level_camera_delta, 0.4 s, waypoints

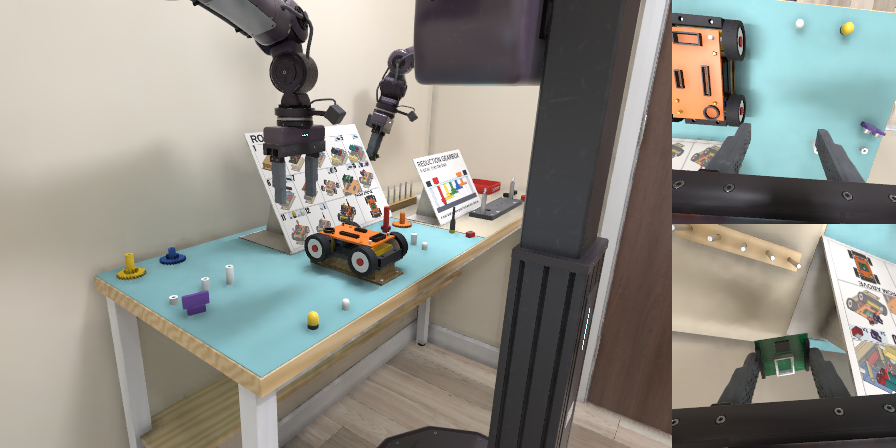R 114 190 1388, -30 95 -7, -31 -16 -94, 51. L -72 181 785, 0 100 0, -64 0 -77, 67. Base. Camera 364, 0 29 96, 100 -1 0

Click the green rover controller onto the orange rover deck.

R544438462499500500489 L500500500 B500500500
